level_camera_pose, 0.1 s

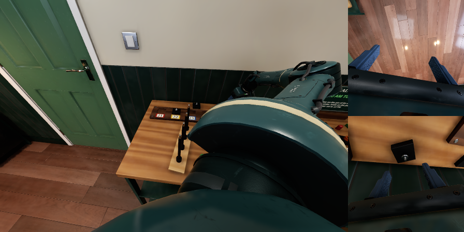R 391 422 662, -14 89 42, -95 -1 -31, 70. L -473 280 -277, -1 100 0, -50 0 -86, 110. Base. Head -53 40. Camera 501, 0 64 77, 100 0 0
R598605416486589542405499469070 L382570181499600500450500414110 B500500500 E500500

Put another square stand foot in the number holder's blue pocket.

R598606415485589542405499469070
